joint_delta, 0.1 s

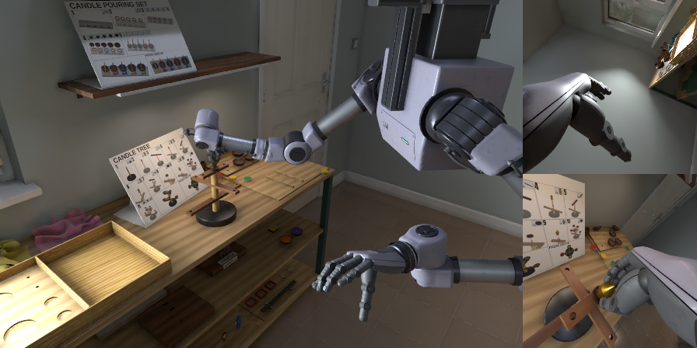R joints 42 8 60 -33 -106 91, 573 -449 250, 0 -1 -100, -26 -97 1, 24, tips 13 26 124, 22 67 125, 5 65 125, -12 43 56, -28 40 50. L joints -51 28 135 -74 -40 68, 314 365 309, 59 53 -61, -77 13 -62, 96, tips 15 12 123, 26 -105 124, 5 -106 125, -16 -106 122, -40 -102 103. Torso joints 561. Base. Camera 533 897 851, -10 -89 -44, -99 10 1

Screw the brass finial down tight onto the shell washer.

R497500506500503491501t500500500i500501500m500501500r500500500l500499500 L500501500500499501500t500500500i500500500m500500500
